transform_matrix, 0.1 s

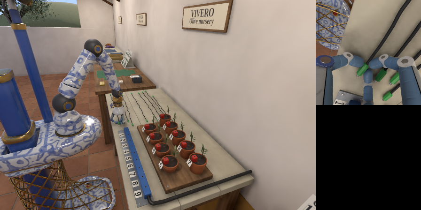R 372 121 -3, -1 -1 -100, 99 -17 0, 14, tips 0 -18 131, 9 5 131, -14 8 131. Base. Camera 143 -928 680, 41 79 -45, 89 -45 3
matrix: 0.166 0.986 -0.006 0.372 0.986 -0.166 -0.006 0.121 -0.007 -0.005 -1.000 -0.003; gripper: 0.014; thumb: 0.000 -0.018 0.131; index: 0.009 0.005 0.131; middle: -0.014 0.008 0.131
base: 0.000 0.000 0.000

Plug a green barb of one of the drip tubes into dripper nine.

matrix: 0.167 0.986 -0.009 0.371 0.986 -0.167 -0.007 0.121 -0.009 -0.007 -1.000 -0.007; gripper: 0.015; thumb: 0.000 -0.020 0.133; index: 0.007 0.004 0.133; middle: -0.017 0.010 0.133
